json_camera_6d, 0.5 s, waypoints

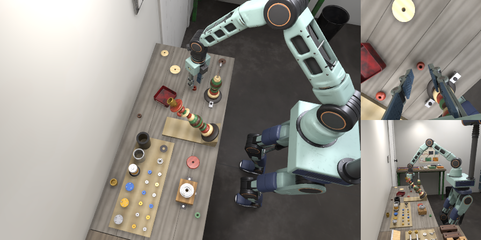R 72 -184 1210, -1 42 91, 76 -59 28, 40. Base. Camera 1077, 1 -42 -91
{"arm": {"position": [0.072, -0.184, 1.210], "rotation": [-0.652, -0.692, 0.311, 0.758, -0.587, 0.284], "gripper": 0.040}, "base": [0.000, 0.000, 0.000]}

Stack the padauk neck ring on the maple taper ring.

{"arm": {"position": [0.071, -0.170, 1.241], "rotation": [-0.626, -0.709, 0.324, 0.780, -0.562, 0.276], "gripper": 0.040}, "base": [0.000, 0.000, 0.000]}
